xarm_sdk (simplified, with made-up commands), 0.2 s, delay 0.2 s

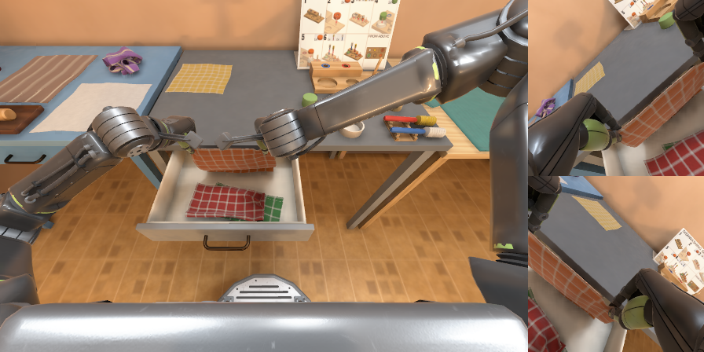R 465 1 911, 16 1 -99, 97 15 16, 0, tips 12 42 124, 17 50 125, 6 45 62, -10 42 56, -22 42 51. L 465 194 913, 16 -1 -99, -98 14 -16, 0, tips 9 -43 125, 17 -50 125, 6 -45 63, -10 -43 56, -22 -41 51. Base. Head 0 54. Camera 95 1 1304, 58 0 -81, 0 -100 0
right.set_servo_cartesian([465.1, 0.7, 911.4, 170.7, 0.9, 98.9])
right.set_gripper_position(0)
right.move_thumb(12.3, 41.8, 124.2)
right.move_index(16.8, 50.4, 125.3)
right.move_middle(6.4, 44.8, 62.5)
right.move_ring(-10.4, 42.5, 56.0)
right.move_little(-21.9, 41.8, 51.1)
left.set_servo_cartesian([464.9, 193.8, 913.3, -170.8, 0.8, -98.2])
left.set_gripper_position(0)
left.move_thumb(8.8, -42.8, 124.5)
left.move_index(17.0, -50.3, 125.3)
left.move_middle(6.2, -45.1, 62.8)
left.move_ring(-9.9, -42.8, 56.0)
left.move_little(-21.7, -41.5, 50.9)
base.move(0.0, 0.0, 0.0)
head.move(-0.1, 54.5)

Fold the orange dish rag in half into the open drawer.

right.set_servo_cartesian([445.7, 0.8, 895.2, 173.5, 0.7, 99.0])
right.set_gripper_position(4)
right.move_thumb(19.0, 73.3, 108.8)
right.move_index(23.3, 20.7, 108.8)
right.move_middle(6.4, 44.8, 62.8)
right.move_ring(-10.6, 42.5, 55.8)
right.move_little(-21.2, 41.0, 51.7)
left.set_servo_cartesian([445.2, 193.5, 897.2, -174.0, 0.6, -98.2])
left.move_thumb(18.6, -75.9, 108.8)
left.move_index(23.7, -18.7, 107.0)
left.move_ring(-10.3, -42.4, 56.0)
left.move_little(-21.2, -41.2, 51.2)
base.move(0.0, 0.1, 0.0)
head.move(0.0, 54.4)
